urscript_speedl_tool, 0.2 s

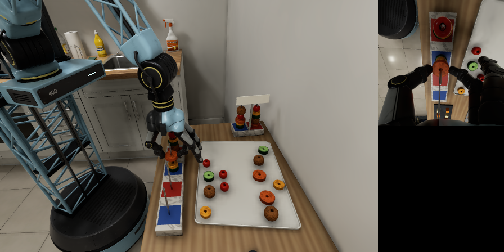R -93 438 495, -1 100 1, 100 1 -1, 37, tips 0 -32 175, 30 95 176, 0 28 177, -30 95 176. Camera 546, -4 56 83, 100 7 0

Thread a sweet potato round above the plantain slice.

speedl(in_tool([0.003, -0.001, 0.076, 0.00, 0.00, 0.00]), a=5)
rq_move(218)
set_thumb([0.000, 0.000, 0.000])
set_index([0.000, 0.000, 0.000])
set_middle([0.000, 0.000, 0.000])
set_ring([0.000, 0.000, 0.000])
